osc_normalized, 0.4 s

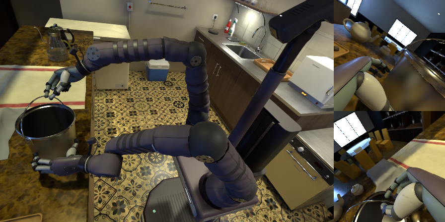R 721 -238 1225, 53 65 -55, 64 -73 -24, 3, tips 15 28 140, 15 56 141, 6 35 79, -9 32 70, -22 32 63. L 711 -105 1068, 41 -85 -31, -90 -44 0, 114, tips 15 31 133, 21 -105 140, 4 -112 139, -13 -104 136, -28 -107 120. Camera 525 395 1690, -33 -70 -64, -94 28 18

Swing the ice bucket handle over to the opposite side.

[0.093, -0.030, -0.057, 0.255, 0.255, -0.145, 0.87, -0.001, -0.025, -0.005, -0.002, 0.025, -0.005, 0.000, 0.000, 0.000, 0.000, 0.000, 0.000, 0.000, 0.000, 0.000, 0.000, 0.000, 0.000, 0.000, 0.000, 0.000, -1.00, 0.000, 0.000, 0.000, 0.000, 0.005, 0.006, 0.000, 0.000, 0.000, 0.000, 0.008, 0.001, -0.001, 0.007, 0.000]
